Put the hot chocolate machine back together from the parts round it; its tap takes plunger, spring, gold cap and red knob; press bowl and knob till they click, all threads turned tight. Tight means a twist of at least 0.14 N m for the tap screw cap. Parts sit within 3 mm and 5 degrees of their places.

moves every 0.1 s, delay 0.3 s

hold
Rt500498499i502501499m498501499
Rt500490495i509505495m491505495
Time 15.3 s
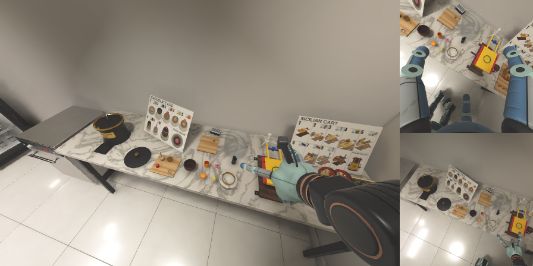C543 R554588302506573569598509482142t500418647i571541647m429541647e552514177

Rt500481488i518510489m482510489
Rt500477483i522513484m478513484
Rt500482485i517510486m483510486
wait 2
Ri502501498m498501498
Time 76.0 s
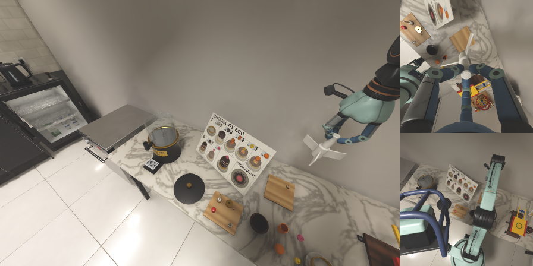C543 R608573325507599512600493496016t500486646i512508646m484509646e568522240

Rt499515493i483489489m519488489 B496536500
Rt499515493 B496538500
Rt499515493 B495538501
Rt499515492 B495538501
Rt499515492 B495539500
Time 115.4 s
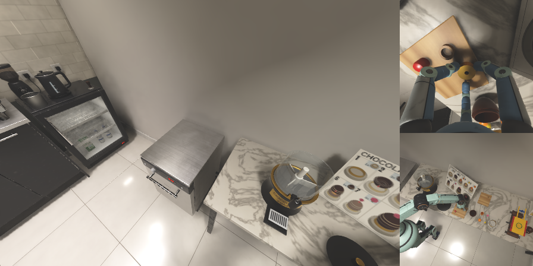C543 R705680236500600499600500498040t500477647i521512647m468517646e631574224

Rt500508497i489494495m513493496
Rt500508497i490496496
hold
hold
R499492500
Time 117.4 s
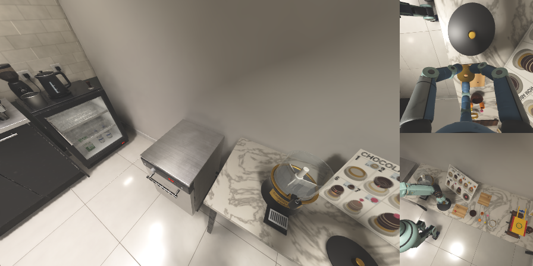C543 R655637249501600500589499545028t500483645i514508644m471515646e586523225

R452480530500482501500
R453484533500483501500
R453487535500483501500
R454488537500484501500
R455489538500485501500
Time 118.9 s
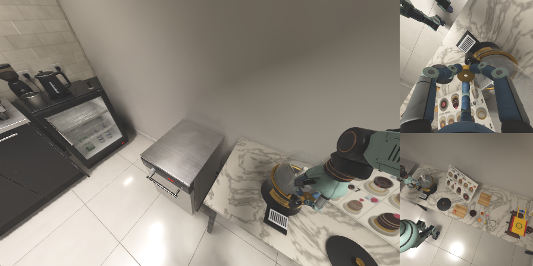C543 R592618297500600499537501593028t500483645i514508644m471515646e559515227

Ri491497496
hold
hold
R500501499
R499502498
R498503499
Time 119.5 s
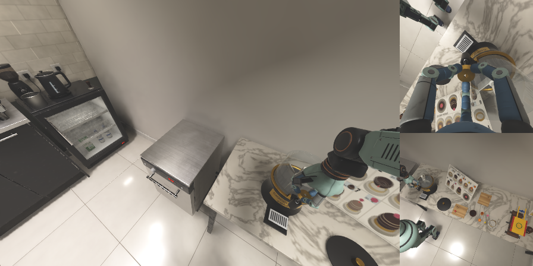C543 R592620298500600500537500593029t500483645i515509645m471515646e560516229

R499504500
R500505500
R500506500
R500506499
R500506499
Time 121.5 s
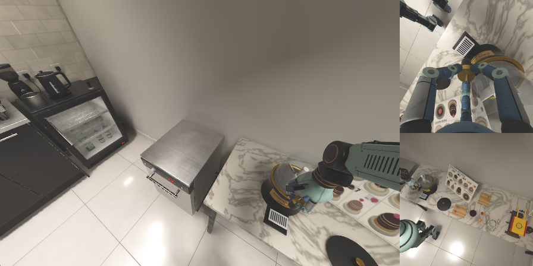C543 R592630298500600500537500593029t500483645i515509645m471515646e562518233

Rt499510495m518490493
Rt499510496
Rt499510496
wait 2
R500500501500506500500t499507497i492497497m514492495
R500500501500511499500t499507497
R500500501500513500500t499507497
R500500502500513500500t499505497i493498497m510493496
R500501501500509500500t500502499i498499499m504497499
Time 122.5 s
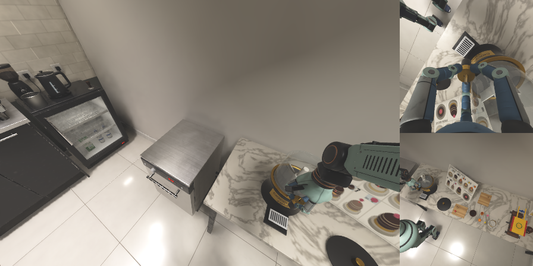C543 R592631298500600500542500591029t500482645i515508645m472516645e562518234

Rt500499500i501501500m499500500
Rt500497500i503502500m497502500
Rt500495500i504503500m496502500
Rt500485501i513508501m491505501
Rt500487501i511507501m493504501
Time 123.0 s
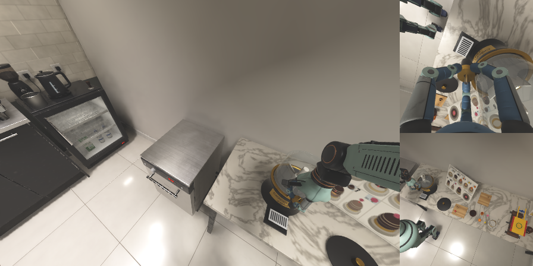C543 R592631298500600500555500583030t500481645i516508645m471516646e562518234

Rt500491501i509506501m498501501
R500500500501500501500m504498500
R501503500506499503500m507496500
R502506499512499506500
R502509498517499510500
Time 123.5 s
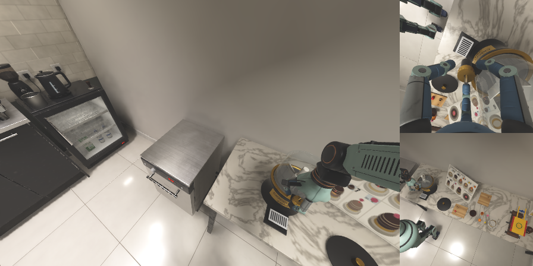C543 R592631298500600500555500583055t500467646i528516646m464520647e562518234

R503510498520499512500
R504511499522499512500
R505511500522499511500
R504510500519499509500
R504507499516499507500
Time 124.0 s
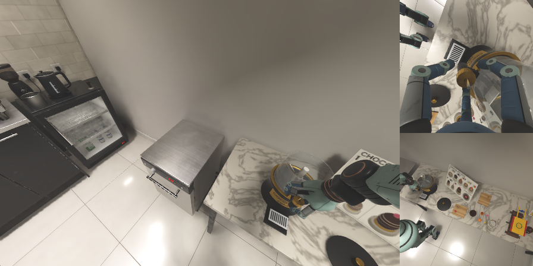C543 R592635299484595528555485582052t500466646i529517646m470517647e566517230

R504504495510499504500
R507501491
R511500492
R514500495
R515500494
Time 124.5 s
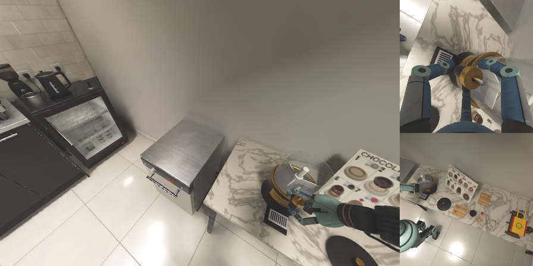C543 R594639298472581551557471577052t500466646i529517646m470517647e572519231

R513500491i493497499
R508499487i492495498
R503499485i492492498
R496500485i493491498
R490500487i497489498
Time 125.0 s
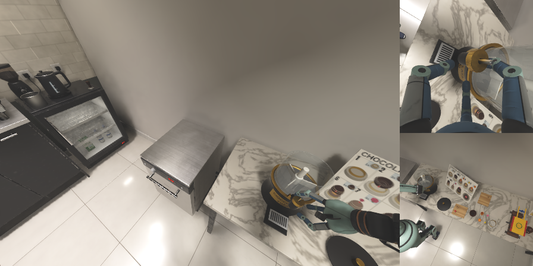C543 R601639294472581551557470577057t500466646i534523648m470517647e575520230

R485501491i501488499
R482502496i505487500
R481503504i510489502
R484504511i513496504
R490504516i513503505
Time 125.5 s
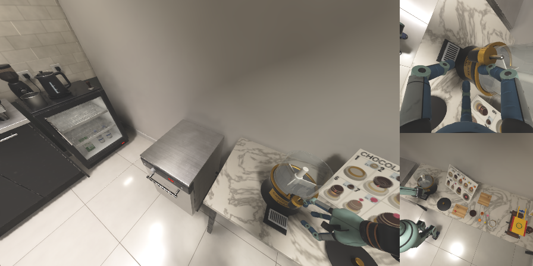C543 R599638288473581553557470576046t500466646i517519643m470517647e572518227

R496502517i512505504
R503500515499500500500i509507503
R508500512i505507502
R512500508i501507501
R514500503i498505500
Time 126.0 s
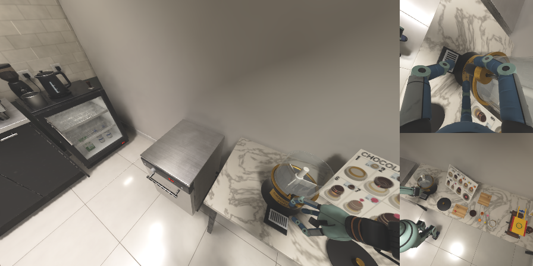C543 R594639293472581552556470577052t500466646i534508647m470517647e572519229

R514500497i495504499
R513500492i492502498
R508500487i488500498
R503500484i487497497
R496500484i488492497
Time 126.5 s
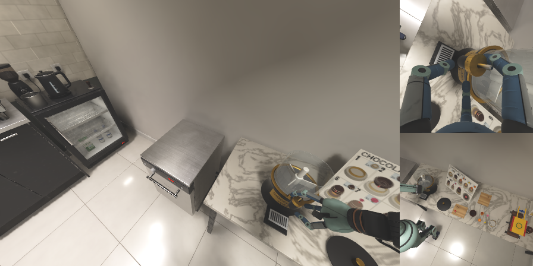C543 R600639295472581551557471577059t500466646i540520649m470517647e575520230

R490500486i490492497
R486500490i495491499
R483501495i500488500
R482502502i505487502
R482504509i511487503
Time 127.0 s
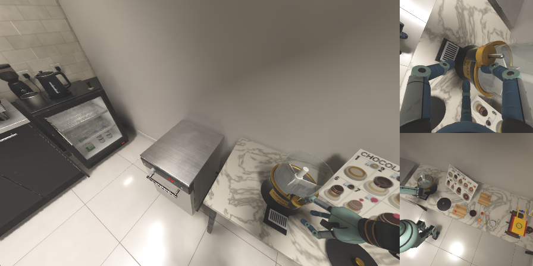C543 R601639289473581552557470576053t500466646i523527645m470517647e574519228

R486505515i518493506
R493506520i521501507
R503504519i519506506
R509501513i512510503
R512500507i505510502
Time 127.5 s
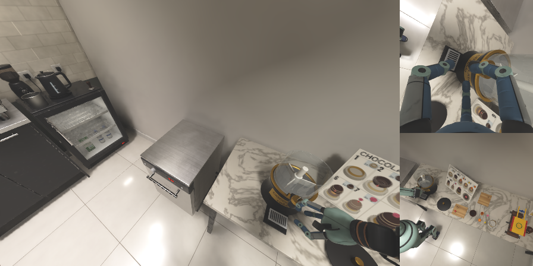C543 R594639290472580553557470576043t500466646i520505642m470517647e571518228

R513500503i500508500
R514500497i496506500
R513500492i493503499
R508500487i490499499
R502500485i488495498
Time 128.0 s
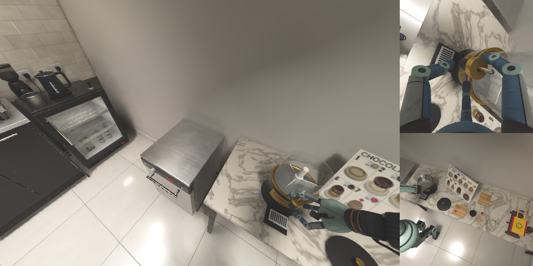C543 R599640295472581551556471577059t500466646i541517648m470517647e575520231

R496500484i488491497
R490500486i489489497
R485500490i493487498
R482501495i499485499
R481502502i504483501
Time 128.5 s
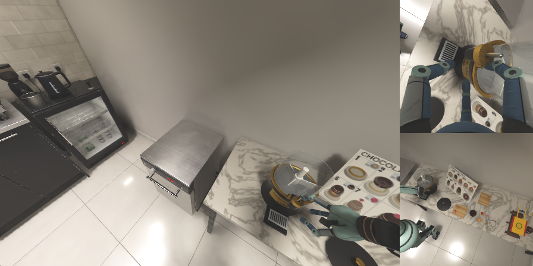C543 R601640289473581552557471576055t500466646i527528646m470517647e574519228

R481504508i511485503
R484506515i518491506
R489506521i521499507
R497503525i518503505
R502501525i513504503
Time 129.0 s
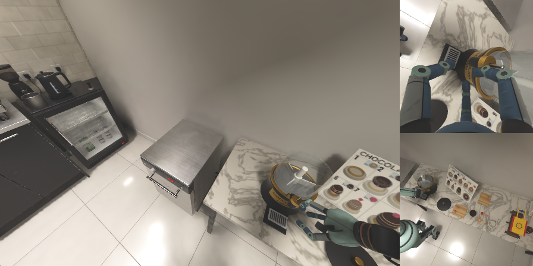C543 R595639290472580553557470576041t500466646i517506641m470517647e571518229

R502500515i500508501
R500500505i495507500
Ri493507499
Ri495503499
R501500499
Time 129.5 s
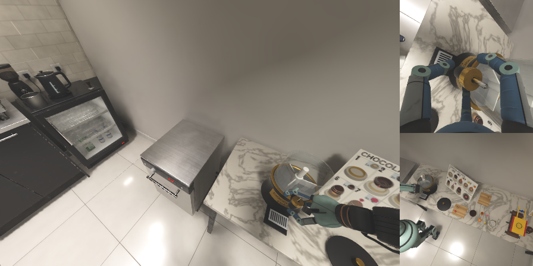C543 R593640299472581551557471577055t500466646i537510648m470517647e572520232

R504500494
R507500490
R511500491
R514500495
R515500495
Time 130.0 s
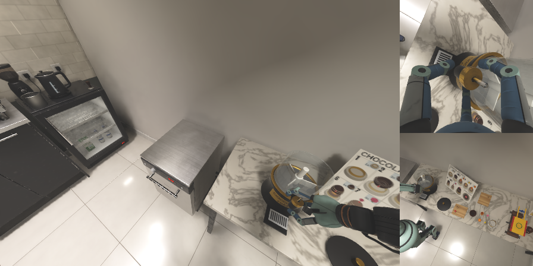C543 R594640298472581551557471577052t500466646i530517647m470517647e573520231

R514500491i494498498
R508499486i493495498
R503499484i493493498
R497500483i494492498
R492500483i497491498
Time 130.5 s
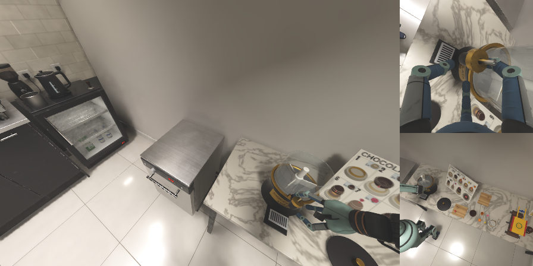C543 R601640294472581551557471577056t500466646i532523648m470517647e576520230

R485501487i500491499
R480501494i504491500
R479501503500499500500i509493502
R480501512i512496503
R487501519i514499503
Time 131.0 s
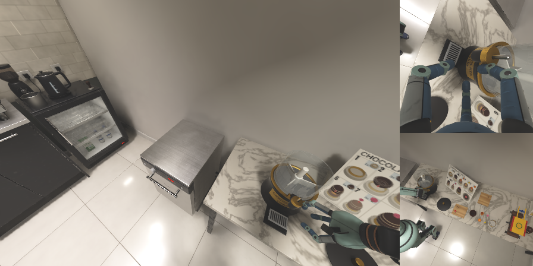C543 R599640286473581552557471576048t500466646i519520644m470517647e573519227

R495501522i510502503
R502500523i504504501
R505500523i499505501
R504500515i497504500
hold
